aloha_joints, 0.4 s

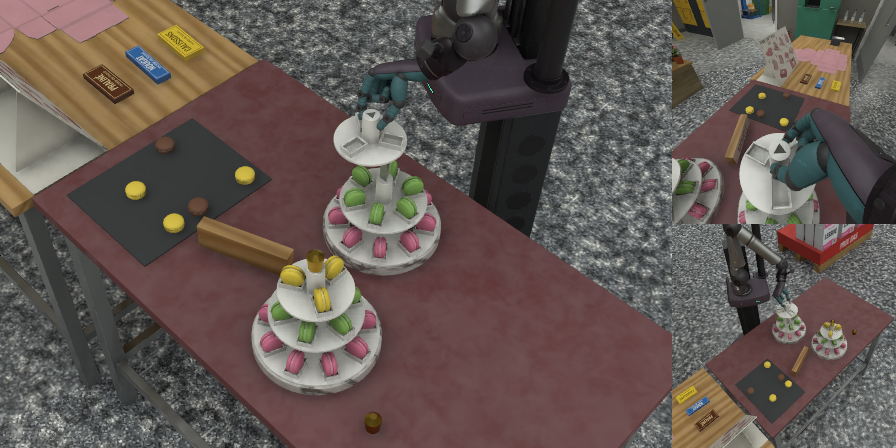R joints -67 3 4 128 123 -62 -11, 322 252 298, 43 33 -84, 61 -79 0, 15, tips 15 26 124, 16 66 125, 7 45 63, -10 42 56, -22 42 51. Torso joints 752. Base. Camera 665 1454 1439, -15 -64 -75, -98 22 1
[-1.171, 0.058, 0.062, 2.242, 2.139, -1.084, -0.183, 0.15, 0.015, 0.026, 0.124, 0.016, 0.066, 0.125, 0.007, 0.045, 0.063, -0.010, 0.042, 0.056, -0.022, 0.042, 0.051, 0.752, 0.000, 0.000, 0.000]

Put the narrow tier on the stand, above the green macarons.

[-1.216, 0.057, 0.112, 2.279, 2.133, -1.068, -0.150, 0.00, 0.018, 0.050, 0.116, 0.019, 0.043, 0.117, 0.007, 0.045, 0.063, -0.011, 0.042, 0.057, -0.022, 0.042, 0.051, 0.752, 0.000, 0.000, 0.000]
